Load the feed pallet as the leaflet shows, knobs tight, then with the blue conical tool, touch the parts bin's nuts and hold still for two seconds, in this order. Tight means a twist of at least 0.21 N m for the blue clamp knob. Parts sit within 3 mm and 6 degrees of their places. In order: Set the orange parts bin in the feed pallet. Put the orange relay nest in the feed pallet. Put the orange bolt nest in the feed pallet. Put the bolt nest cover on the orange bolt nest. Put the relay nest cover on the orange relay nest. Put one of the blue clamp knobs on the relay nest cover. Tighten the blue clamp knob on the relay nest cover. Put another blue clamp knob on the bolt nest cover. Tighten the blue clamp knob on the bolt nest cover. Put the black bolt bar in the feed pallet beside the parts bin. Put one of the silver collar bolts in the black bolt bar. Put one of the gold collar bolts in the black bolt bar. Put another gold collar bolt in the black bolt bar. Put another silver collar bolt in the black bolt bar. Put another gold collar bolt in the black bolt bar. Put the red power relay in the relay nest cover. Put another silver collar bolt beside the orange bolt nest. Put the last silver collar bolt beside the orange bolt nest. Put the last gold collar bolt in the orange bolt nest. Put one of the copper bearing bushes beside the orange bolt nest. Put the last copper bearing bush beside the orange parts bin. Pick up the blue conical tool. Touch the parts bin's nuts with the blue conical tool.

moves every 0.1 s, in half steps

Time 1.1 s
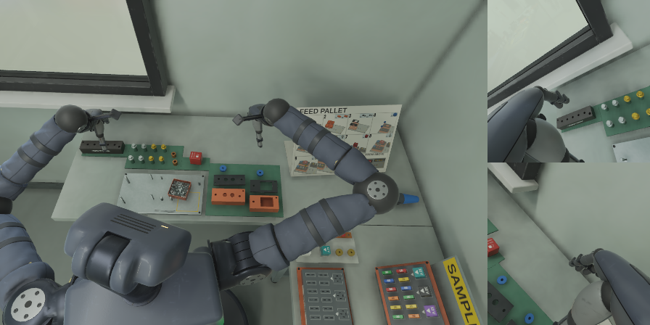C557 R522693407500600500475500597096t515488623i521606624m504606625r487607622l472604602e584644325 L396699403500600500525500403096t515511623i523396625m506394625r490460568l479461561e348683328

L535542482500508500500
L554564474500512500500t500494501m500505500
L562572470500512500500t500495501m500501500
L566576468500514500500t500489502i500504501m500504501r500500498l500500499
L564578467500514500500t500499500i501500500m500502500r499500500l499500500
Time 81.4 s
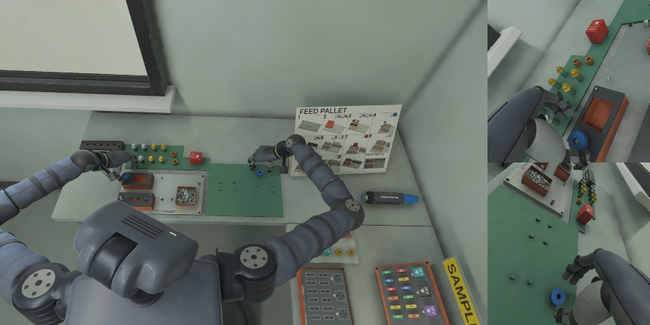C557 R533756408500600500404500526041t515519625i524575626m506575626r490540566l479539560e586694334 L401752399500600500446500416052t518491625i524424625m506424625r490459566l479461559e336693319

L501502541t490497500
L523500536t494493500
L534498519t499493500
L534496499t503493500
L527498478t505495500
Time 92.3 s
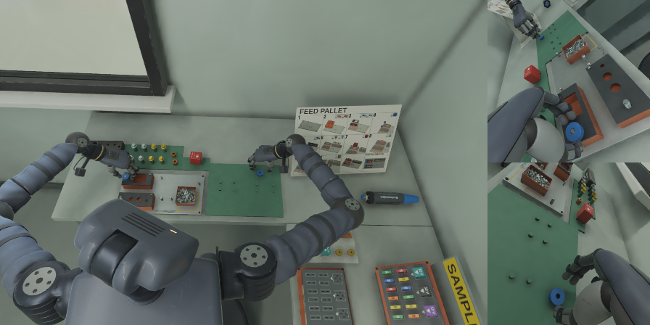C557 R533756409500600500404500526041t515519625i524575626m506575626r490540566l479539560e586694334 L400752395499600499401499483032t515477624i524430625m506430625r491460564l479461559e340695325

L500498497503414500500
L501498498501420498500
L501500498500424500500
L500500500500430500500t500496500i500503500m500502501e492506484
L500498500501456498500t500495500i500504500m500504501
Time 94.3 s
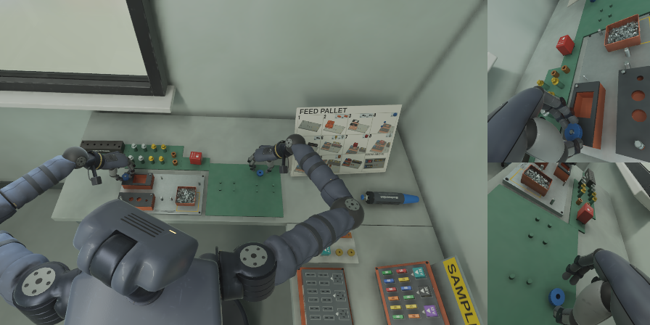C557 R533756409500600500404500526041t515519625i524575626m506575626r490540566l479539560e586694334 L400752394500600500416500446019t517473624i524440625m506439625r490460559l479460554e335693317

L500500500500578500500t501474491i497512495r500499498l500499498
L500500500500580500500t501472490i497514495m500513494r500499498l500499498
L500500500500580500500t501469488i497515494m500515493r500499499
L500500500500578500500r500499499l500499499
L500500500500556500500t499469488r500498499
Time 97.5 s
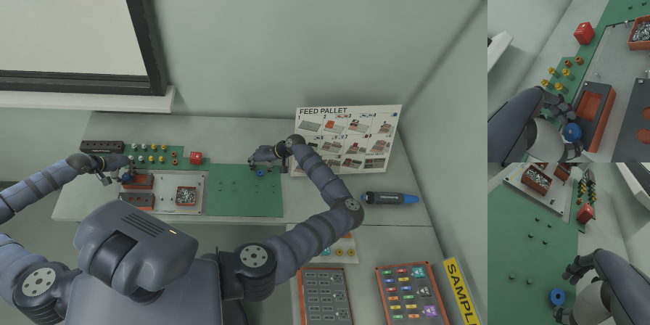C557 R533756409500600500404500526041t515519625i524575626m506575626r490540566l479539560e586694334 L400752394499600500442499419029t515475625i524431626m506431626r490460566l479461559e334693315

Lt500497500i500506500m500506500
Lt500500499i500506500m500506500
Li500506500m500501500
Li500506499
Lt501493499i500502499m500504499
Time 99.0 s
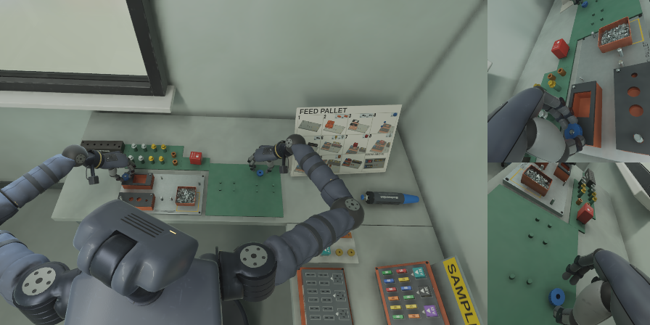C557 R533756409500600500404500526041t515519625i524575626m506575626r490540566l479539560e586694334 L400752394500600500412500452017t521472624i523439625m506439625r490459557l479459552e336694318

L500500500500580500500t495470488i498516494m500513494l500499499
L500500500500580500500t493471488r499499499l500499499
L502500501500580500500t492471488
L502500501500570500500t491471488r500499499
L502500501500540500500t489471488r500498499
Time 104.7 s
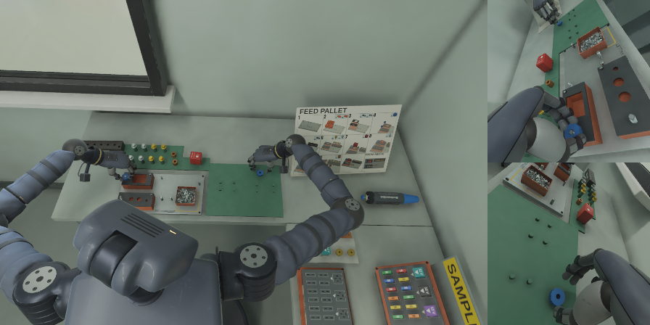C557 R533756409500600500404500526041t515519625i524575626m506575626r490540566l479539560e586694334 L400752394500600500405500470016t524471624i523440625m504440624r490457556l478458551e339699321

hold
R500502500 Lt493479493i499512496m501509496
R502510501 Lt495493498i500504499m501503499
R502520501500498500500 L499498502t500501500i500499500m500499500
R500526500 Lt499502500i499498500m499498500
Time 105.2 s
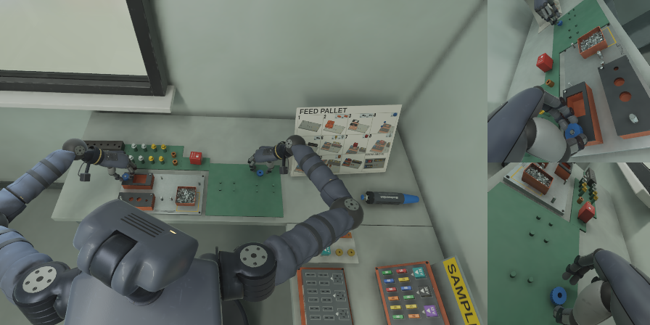C557 R533759409500600500403500526041t515519625i524575626m506575626r490540566l479539560e586695334 L400752394500600500405500470018t525472624i524438625m505439625r490457556l478458551e339698321

R500524500500500500500t500506500i500494500m500495500 L499496502t499503500i499497500m499497500
R500518500m500494500 L493476505500494500500t498504500i500496500m500496500
R500512500t500506500i500493500m500494500 L484456513500484500500t495504500i500494500m501494500r500501502l500501502
R500506500t500505500i500493500m500494500 L462466536500464500500t493511501i500487500m501486501r500501504l500501503
R500502500t500505500i500493500m500494500 L439484559500448500500t494513501i500484500m501483501r500503505l501502506
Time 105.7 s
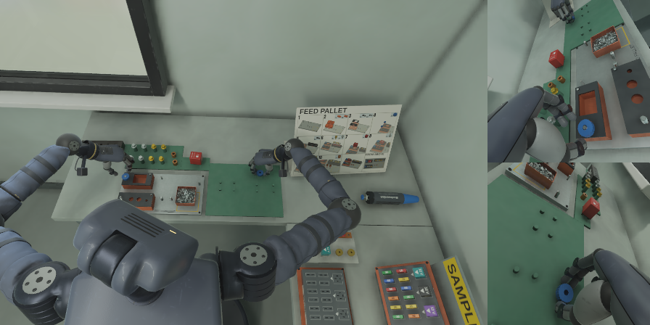C557 R533763409500600500403500526025t515526625i524566626m506567626r490540566l479539560e585697335 L396746399500600500410500457034t521479624i523429625m505430625r490458558l478459552e338696320

R498502499t500505500i500493500m500494500 L424496570500440500500t495510500i501488500r500501506l501501504e498484503
Rt500505499i500497499m500498499 L422500573500436500500m501494500l500500503
Rt501514496i499495498m500495497r500500498l500501498 L423500575500434500500r500499503l500500502
Rt502522493i498491497m500492496r500500497l501500497 L423500575502436501500t499501500r500500502
Rt502522492i498489496m499490495r500500497l501500497 L423500575502436501500r500500502
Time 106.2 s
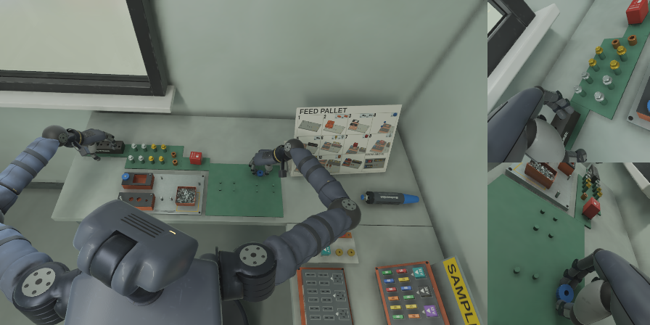C557 R533763409500600500403500526020t515529624i524563626m507565625r490540565l479539558e585697335 L375745419500600500450500414057t516489624i524417625m506417625r490459564l478460558e339693323

R500496500t502521493r500500497l501500497 L426502571502438501500l500500501
R500478500500498500500r500500497e503488500 L434506565502444501500r500500501
R500454500500494500500m500490496r500500497l500500498e503480502 L445512554500452503500
R490432497500488500500m500491497r500500497l500500498e503476502 L463524534500464503500l501501501
R475424493500484500500e499478507 L480532520502476501500
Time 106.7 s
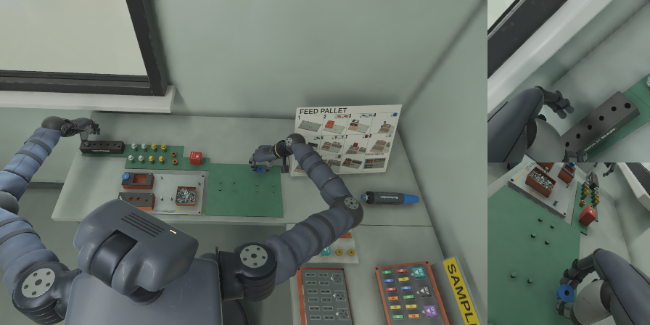C557 R532754408500600500402500521020t515529624i524563625m506564625r490540560l479539554e586693335 L359748435500600499496499400057t515489624i524417625m506417625r490460566l478460559e346693332

R447438484500482500500r500501497l500501498e492484517 L491524508502486501500
R419462477498480499500
R405484471498478499500
R403494472499478502500t503520493m500490496r499501499l500501499
R401500470499480502500
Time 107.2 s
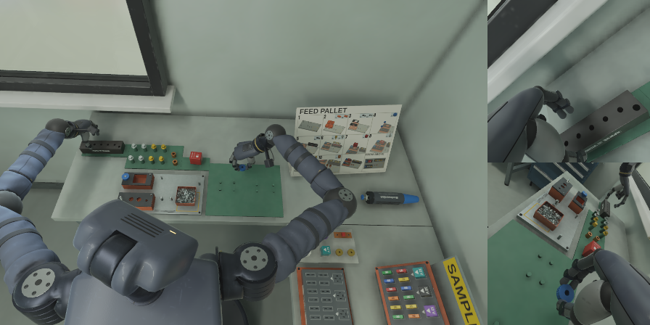C557 R511745402500600500400500502020t514529624i524563625m506564625r490541557l479541552e581692342 L357751436500600500502500400057t515489624i524417625m506417625r490460566l479461560e347694333

R400500472499480502500e463504540
R400500472500480500500r500501499l500501499e455506544
R401498470502480501500e450508544
R401500470502480501500
R403498472500480500500
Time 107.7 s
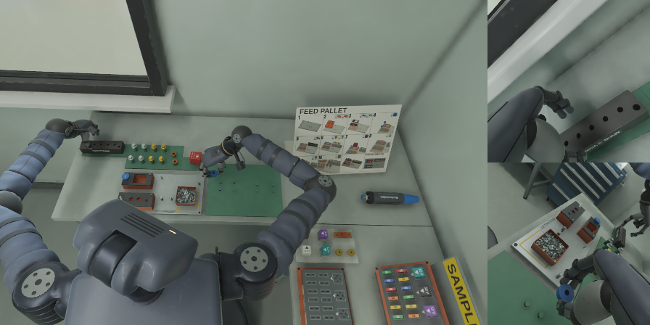C557 R483745395500600500402500482020t514529624i524563625m506564625r490542556l478542551e568694354 L357751436500600500502500400057t515489624i524417625m506417625r490460566l479461560e347694333

R401498470499478502500
R401498470500478500500
R401498470500480500500e422502541
R403498472502480501500e420498537
R403498472502480501500e417502531
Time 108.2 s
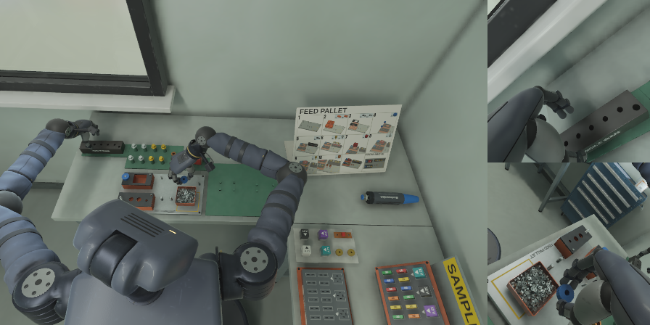C557 R456744387500600500407500463020t514529624i524563625m506564625r490542556l478542551e548696366 L357751436500600500502500400057t515489624i524417625m506417625r490460566l479461560e347694333

R401500470499480502500e411504526
R401500470499480502500
R401498470502480501500
R401498470502480501500
R403498472500480500500
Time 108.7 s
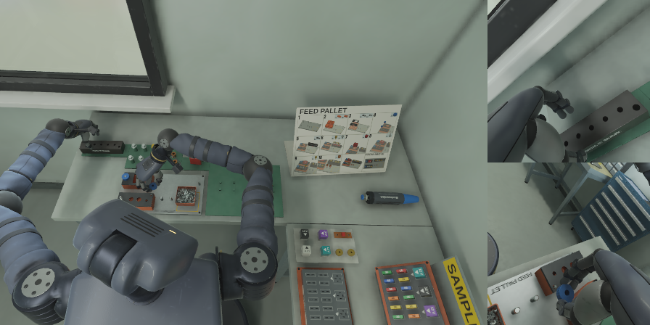C557 R428744379500600500416500445020t514529624i524563625m506564625r490542556l478542551e521697371 L357751436500600500502500400057t515489624i524417625m506417625r490460566l479461560e347694333

R404500470500480500500e394496496
R408500471502480501500e395488491
R417498476502482501500t504520493i498488496r500501500
R432500480502486501500
R453510486502490501500 L501500498
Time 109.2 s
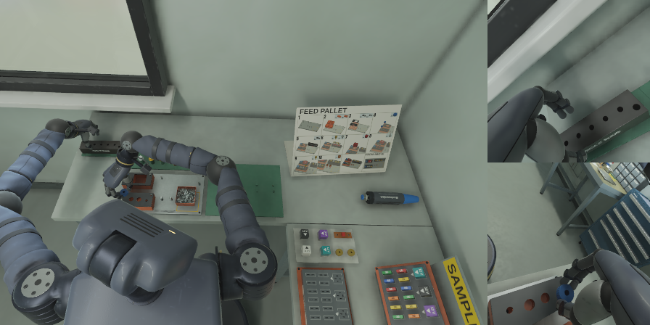C557 R404744372500600500427500431019t515529624i524563625m506564625r490543556l478542551e494696368 L357751436500600500502500400057t515489624i524417625m506417625r490460566l479461560e347694333

R472520491502494501500
R487514494
R496504499
hold
hold
hold
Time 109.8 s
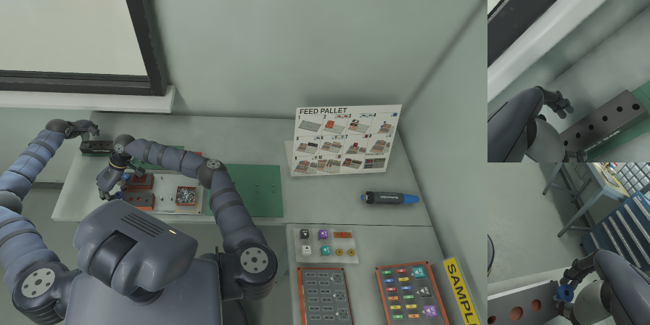C557 R400747371500600500429500430019t516529624i524563625m506564625r490543556l478542551e489697366 L357751435500600500502500400057t515489624i524417625m506417625r490460566l479461560e346694332

hold
L499500502
L497500500
hold
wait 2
R502500501497500498500t503527490i497485494m500488495
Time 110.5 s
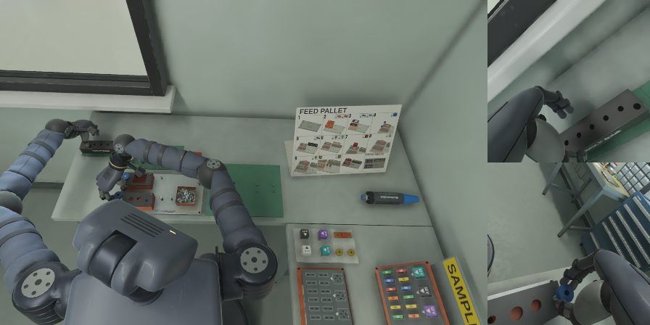C557 R400747371500600500429500430019t516529624i524563625m506564625r490543556l478542551e489697366 L357751436500600500502500400057t515489624i524417625m506417625r490460566l479461560e347694333

R503502502492500497500t503529489i497484494m500487495
R503504500
R502504501
R502506501
R501508498
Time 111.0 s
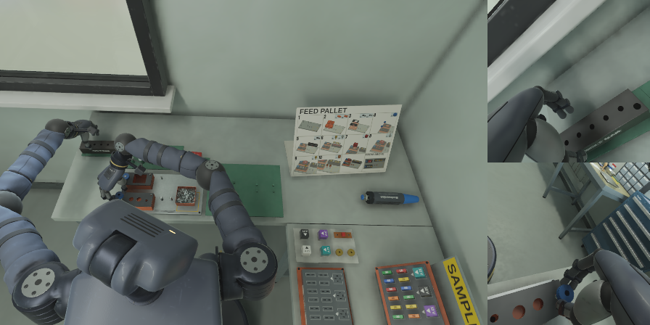C557 R400748372501600497429499430019t515529624i523563625m506564625r490543556l478542551e488698365 L357751436500600500502500400057t515489624i524417625m506417625r490460566l479461560e346694333

R501512498
R500514500
R500512500
R500508500500506500500
R500504500503536500500e542490518
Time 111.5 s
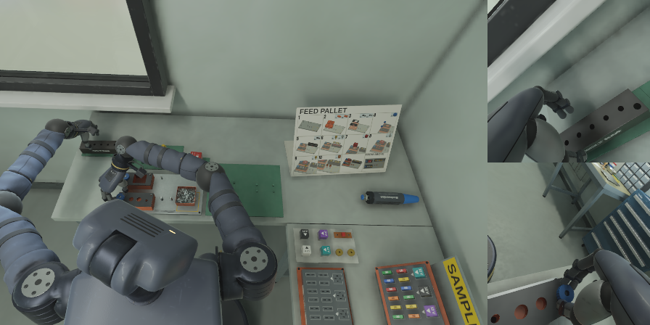C557 R400751372501600497428499431019t515529624i523562625m506564625r490543556l478542551e488700365 L357751436500600500502500400057t515489624i524417625m506417625r490460566l479461560e346694333

R502502501507570501500
R503502500504582501500
R502502501502580501500
R502502501500576500500e534492509
R503502500500576500500e521526499
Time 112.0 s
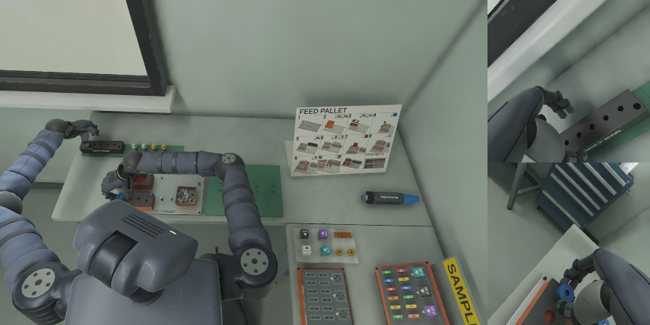C557 R400751371501600500400501493019t514529624i523562625m506564625r490543556l478542551e503695370 L357751435500600500502500400057t515489624i524417625m506417625r490460566l479461560e346694332

R503502500500580500500e509542492
R502502501500582500500t506529489m499486494
R502502501501590498500
R502502501501600498500
R502502501501606498500
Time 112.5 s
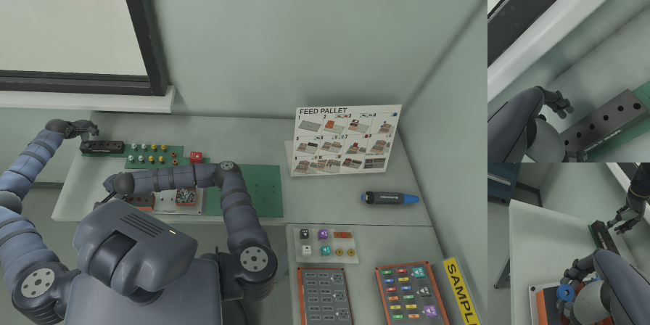C557 R400751371500600499428500569019t515530624i523563625m505564625r490543556l478542551e498703367 L357751435500600500502500400057t515489624i524417625m506417625r490460566l479461560e347694333

R503502502501606498500t503525491i498485495m500488495
R503500500501572498500t501511497i499494498m500495498
R503498500501528498500t499500500i500501500m500501500e476496491
R503498500498506499500t500498500i500502500m500502500
R503500500498498499500t500497500i500503500m500503500
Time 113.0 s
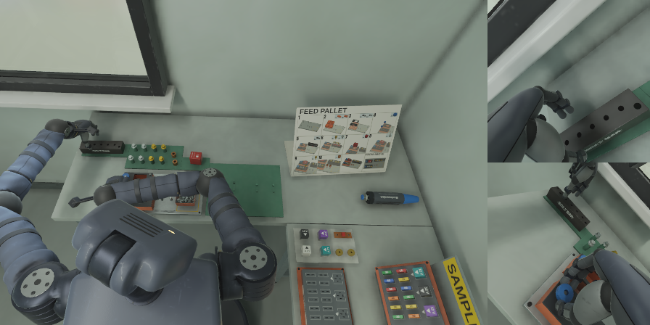C557 R400751372500600500473500596023t516527624i524565626m505565625r490543556l478542551e487705363 L357751436500600500502500400057t515489624i524417625m506417625r490460566l479461560e347694333

R503500500500462500500t500497500i499503500m500504500
R501500498500418500500t499491500i500510500m500510500r500498503l500498503
R502498501500398500500i500510500r500497504e573482530
R502498501499396502500t500494500i500506500m501506500r500498506l501498506
R481500498500426503500l501500504
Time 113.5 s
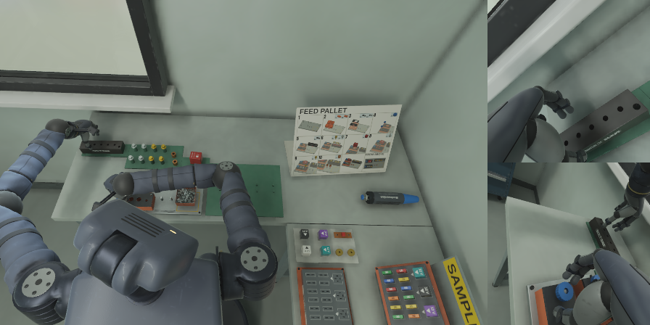C557 R401752372501600499418501557043t515518624i523576626m506576625r490540560l478540554e501702368 L357751436500600500502500400057t515489624i524417625m506417625r490460566l479461560e347694333

R454502497500468503500l501500502 L498500499
R447502499r500500502l500500502
R456500511r500500502e462492490
R470500525t499507500r500500502l500500502
R487500539t497508500r500500502
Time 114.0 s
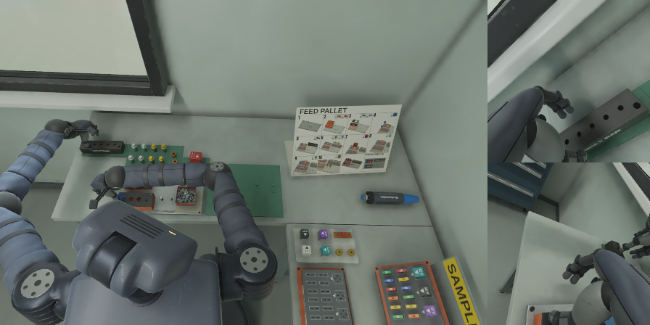C557 R390752373501600499410501544047t520514625i523576626m506577625r490540565l478540558e492701366 L357751435500600500502500400057t515489624i524417625m506417625r490460566l479461560e346694332

R507500539t494506499
R527500534t491504499l501499501
R539502515t492498500
R544502496t494493501
R534502476t497490501
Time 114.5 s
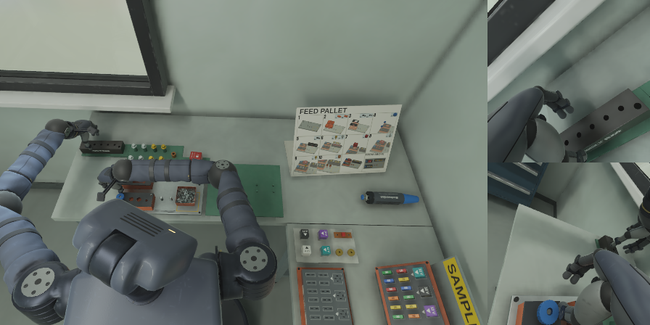C557 R395752379500600500411500545037t511525623i523576626m506577625r490540566l479539560e498701368 L357751436500600500502500400057t515489624i524417625m506417625r490460566l479461560e346694333

R517502465t501491501
R504500470t503493501
Rt505497500
Rt505499500
Rt504501500
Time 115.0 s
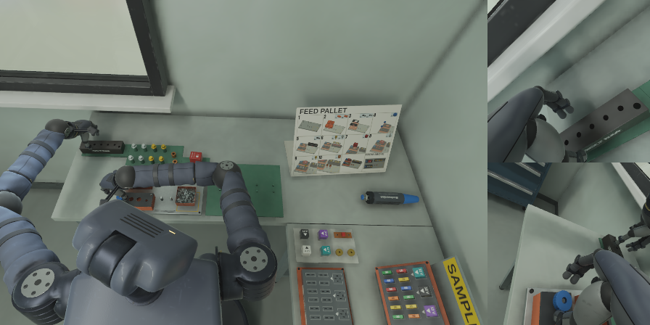C557 R397752373500600500411500545048t513514624i523576626m506577625r490540566l479539560e500702368 L357751436500600500502500400057t515489624i524417625m506417625r490460566l479461560e346694333

Rt503502500
R491500493t501503500
R476500486t500503500
R466500491t500504500e469492494
R463500509t500507500
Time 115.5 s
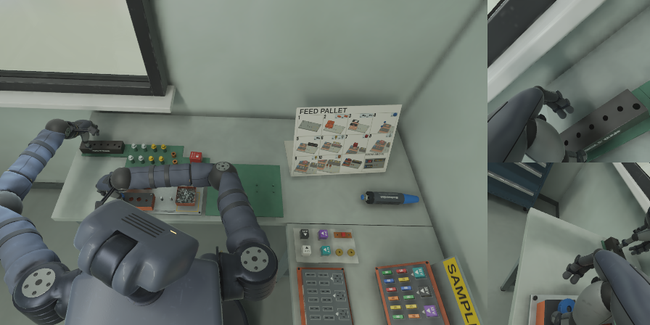C557 R393752371500600499410501545051t515511625i523576626m506577625r490540566l479539560e496701367 L357751435500600500502500400057t515489624i524417625m506417625r490460566l479461560e346694332

R470500525t500509500
R486500537t497511499
R507500539t495508499
R525500533t493503499
R537500514t494497500
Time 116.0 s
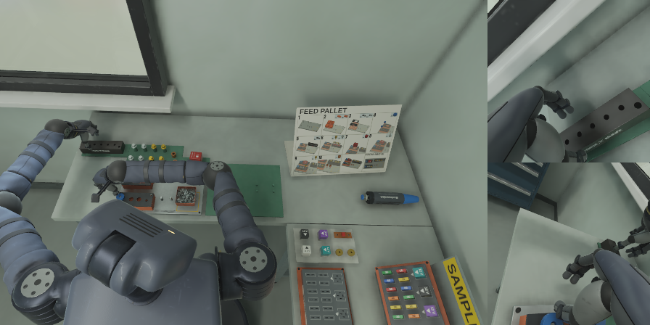C557 R391752379500600500411501545035t516526623i523576626m506577625r490540566l479539560e494701367 L357751436500600500502500400057t515489624i524417625m506417625r490460566l479461560e346694332

R542500492t496494501
R530500475t499492501
R514500466t502492501
R493500464t505493501
R475500470t507495501
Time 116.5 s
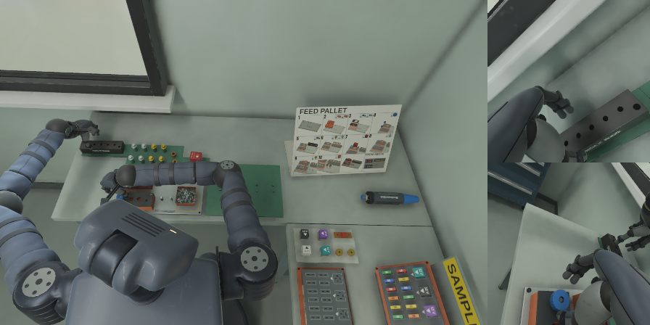C557 R397752374500600500411500545046t508515624i523576626m506577625r490540566l479539560e499702368 L357751436500600500502500400057t515489624i524417625m506417625r490460566l479461560e346694333

R464500487t509499501
R461500505t508504500
R467500522t505509500e472490493
R483500538t500511499
R506500538t497510499
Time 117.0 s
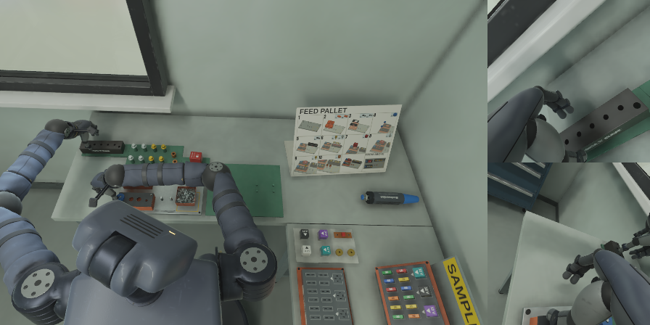C557 R389752375500600499410501544047t524514624i523576626m506577625r490540566l479539560e492701366 L357751435500600500502500400057t515489624i524417625m506417625r490460566l479461560e346694332

R525500533t494507499
R538500517t492501500
R544502499t490495501
R536504480t491488502
R520506465t496482503
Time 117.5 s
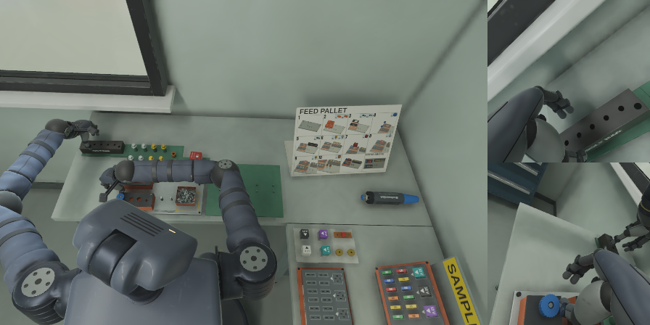C557 R397752378500600500411500545032t511529622i523576626m506577625r490540566l479539560e499701368 L357751436500600500502500400057t515489624i524417625m506417625r490460566l479461560e346694333

R495502461t501483503
R475500467t506488502
R464500487t506495501
R461500507t506501500
R473500525t504506500
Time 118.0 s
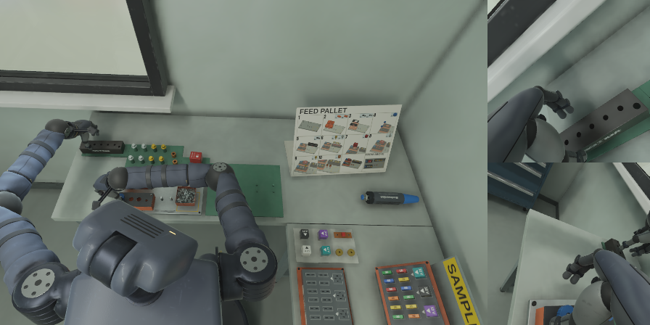C557 R391752372501600499410501545057t516504625i523576626m506577625r490540566l479539560e494702366 L357751435500600500502500400057t515489624i524417625m506417625r490460566l479461560e346694332

R487500536t501512500e488490499
R506500538t496514499
R524500534t493512499
R539500525t491511499
R545500510t486504500
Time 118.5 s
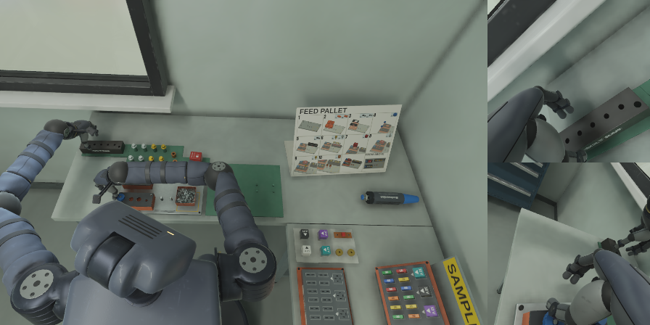C557 R392752377500600499411500545033t528528622i523576626m506577625r490540566l479539560e495701367 L356751435500600500502500400057t515489624i524417625m506417625r490460566l479461560e346694332

R541502489t485493501 L506500502
R528504471t484484503
R508504468t484474505 L504496498
R492502471t487464506 L502494497
R482502484t491459505
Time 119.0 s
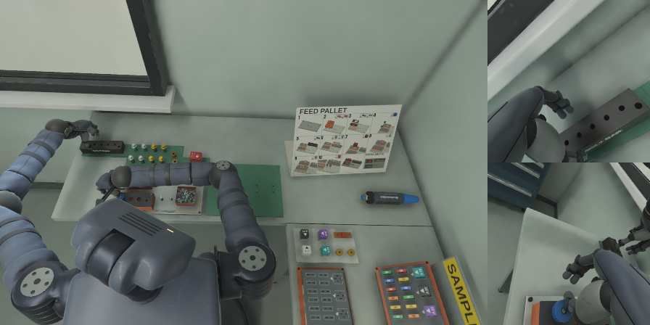C557 R393752373499600500411500545020t509541619i523576626m506577625r490540566l479539560e497702367 L357752436500600500502500400057t515489624i524417625m506417625r490460566l479461560e347694333

R477504500t494457504
R485506516t497458502
R498506529t501462500
R517508534t505466498e512498504
R536510528t505471497e527496511
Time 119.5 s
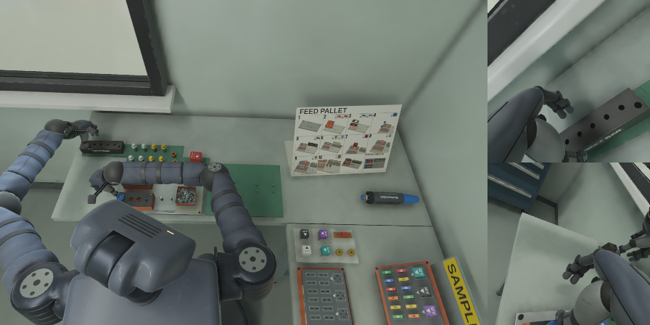C557 R388751377500600499410500544046t512516625i523576626m506577625r490540566l479539560e491701366 L356751435500600500502500400057t515489624i524417625m506417625r490460566l479461560e346694332

R550510514t502474497
R556510493t499474498
R539504470t505482498
R516498467t502510501
R501500473t501520502
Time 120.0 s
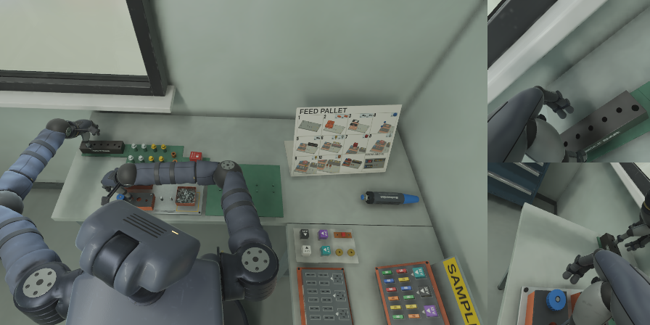C557 R398752374500600500411500545065t515497623i523576626m506577625r490540566l479539560e500702368 L358751436500600500502500400057t515489624i524417625m506417625r490460566l479461560e347694333

R497502490t500519502 L496504499
Rt500512500
Rt500506500 L504498501
R503498500t500504500
Rt500504500
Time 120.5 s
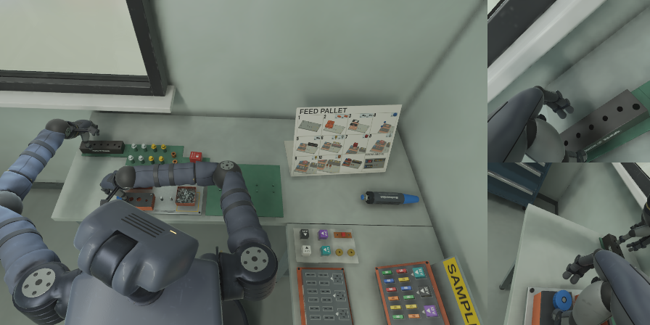C557 R398752373500600500411500545046t515515625i523576626m506577625r490540566l479539560e500702368 L357751436500600500502500400057t515489624i524417625m506417625r490460566l479461560e347694333

R496500499
R482500491t500504500
R471498488
R463498499t501507499
R460500515t501510499
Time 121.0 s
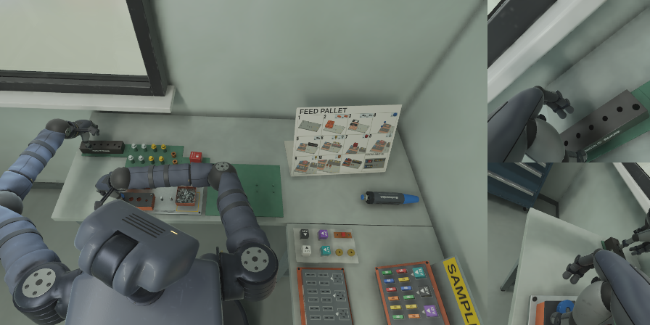C557 R393752372501600499411501545052t517510625i523576626m506577625r490540566l479539560e495702366 L357751435500600500502500400057t515489624i524417625m506417625r490460566l479461560e347694333

R474500530t499513499 L497502500
R495500539t496512499
R517500536t494506499
R532500520t495500500
R537500501t497497500e537498511
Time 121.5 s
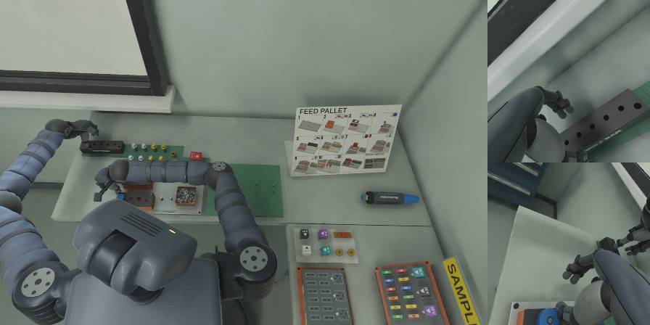C557 R393752379500600500411500545036t514526623i523576626m506577625r490540566l479539560e495702367 L357751436500600500502500400057t515489624i524417625m506417625r490460566l479461560e346694332

R534500483t499495501e533498510
R519500469t501493501e521498506
R504500462t503491501e503504500
R484500465t506492501e484504495
R469498475t508496501
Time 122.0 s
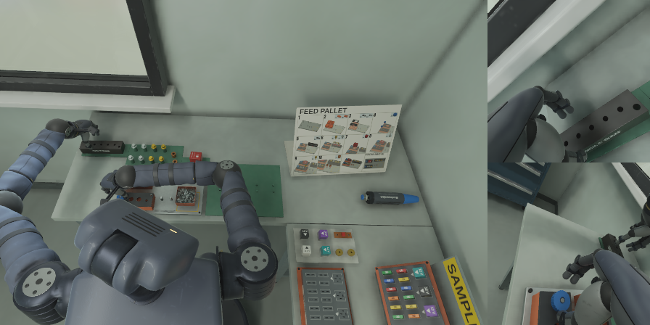C557 R397753373500600500411500545047t509514624i523576626m506577625r490540566l479539560e499702368 L357751436500600500502500400057t515489624i524417625m506417625r490460566l479461560e346694333

R459498493t509501501
R460500512t508506500
R474500530t503511500
R493500538t499512499
R516500535t496510499
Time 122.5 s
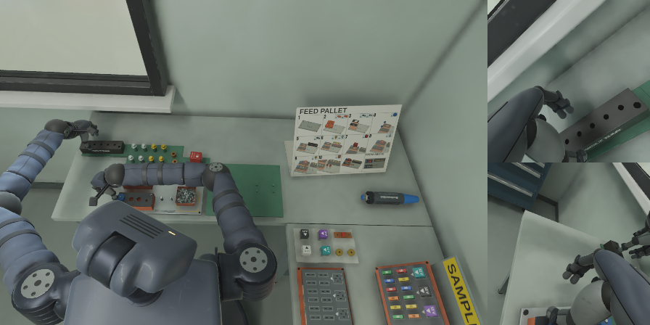C557 R389752376500600499410501545044t525518624i523576626m506577625r490540566l479539560e492701366 L357751435500600500502500400057t515489624i524417625m506417625r490460566l479461560e346694332

R533500526t494504500
R539502505t492497501
R538504487t490491501
R526504470t492485502
R513504461t497481503
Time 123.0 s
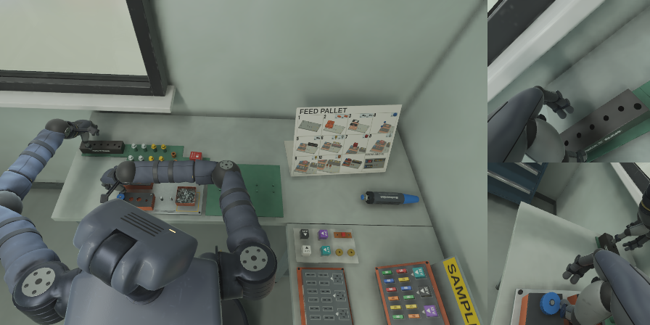C557 R397752377500600500411500545034t509528622i523576626m506577625r490540566l479539560e500702368 L357751436500600500502500400057t515489624i524417625m506417625r490460566l479461560e346694333

R502502471t503483502
Rt506490501
Rt504499500
Rt503504500
R506498499t502507500i500494500m500495500
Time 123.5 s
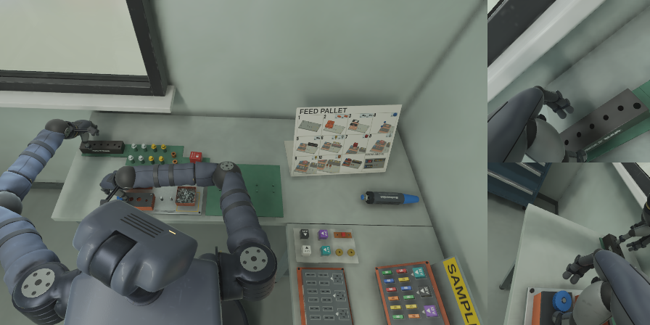C557 R397753373500600500411500545048t514513624i523576626m506577625r490540566l479539560e500703368 L357751436500600500502500400057t515489624i524417625m506417625r490460566l479461560e346694332

R515496491t501506500e512494504
R520496488500490500500t501505500m500495500e522490507
R513500493500462500500t500505500e523478510
R506504499500436500500t500504500i500498500m500497500e514478508
R500500503500448500500t500504500i500494500m500495500
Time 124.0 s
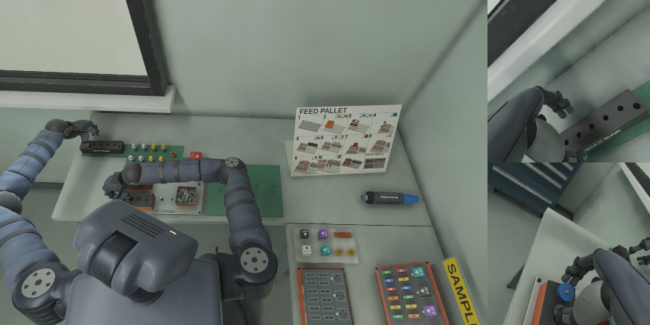C557 R401752371501600500402501519033t515522624i523570626m506570625r490540566l479539560e504699369 L357751435500600500502500400057t515489624i524417625m506417625r490460566l479461560e346694332

R499498502499478502500t500505500
Rt500505500i500494500m500495500
R501498498500500500500t500505500i500500499m500495500
Rt500505500m500500499
Rt500505500m500501500
